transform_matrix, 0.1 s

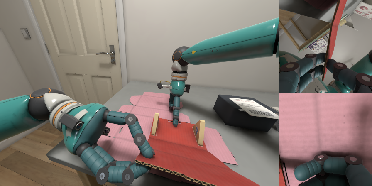R 552 -104 792, -15 3 -99, 98 -16 -15, 57, tips 0 -96 133, 12 -22 97, -12 -22 97. L 285 14 902, -32 -94 -14, 71 -33 62, 0, tips 0 9 144, 12 -5 146, -12 -7 146. Base. Head 6 25. Camera 198 10 1048, 90 9 -42, 10 -99 0
right matrix: 0.159 0.976 -0.148 0.552 0.987 -0.156 0.032 -0.104 0.008 -0.151 -0.988 0.792; gripper: 0.057; thumb: 0.000 -0.096 0.133; index: 0.012 -0.022 0.097; middle: -0.012 -0.022 0.097
left matrix: 0.630 0.709 -0.318 0.285 -0.101 -0.332 -0.938 0.014 -0.770 0.623 -0.138 0.902; gripper: 0.000; thumb: 0.000 0.009 0.144; index: 0.012 -0.005 0.146; middle: -0.012 -0.007 0.146
base: 0.000 0.000 0.000
head: 0.104 0.437

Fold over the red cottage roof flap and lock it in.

right matrix: 0.161 0.980 -0.115 0.553 0.987 -0.159 0.023 -0.105 0.005 -0.117 -0.993 0.786; gripper: 0.054; thumb: 0.000 -0.094 0.134; index: 0.012 -0.022 0.098; middle: -0.012 -0.022 0.098
left matrix: 0.364 0.890 -0.273 0.306 -0.052 -0.274 -0.960 0.010 -0.930 0.364 -0.053 0.917; thumb: 0.000 -0.011 0.134; index: 0.012 0.012 0.138; middle: -0.012 0.009 0.138
